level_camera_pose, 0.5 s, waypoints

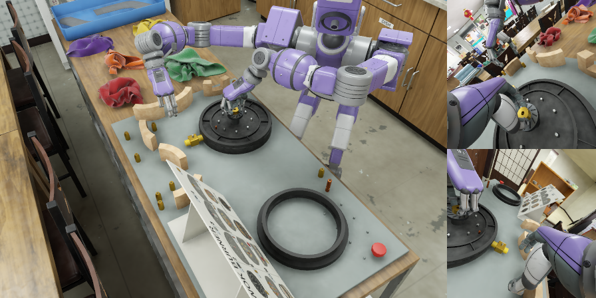R -223 824 991, 0 100 0, 33 0 -94, 68, tips 15 5 124, 24 88 126, 6 88 125, -10 40 66. L 2 863 1008, 1 100 0, 98 -1 21, 18, tips 14 -30 124, 24 -64 125, 6 -62 124, -10 -40 61. Base. Camera 967, -3 73 69, 100 4 0
R444706498500600500533500406068t500500500i500500500m500500500r500500500 L501716502501600500598499521018t500500500i500500500m500500500r500500500 B500500500

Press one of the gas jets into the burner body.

R444706498501600501534501406068t500501500i501500500r500500499 L501716502501600499579499439003t505469487i498515495m500514494r500498496
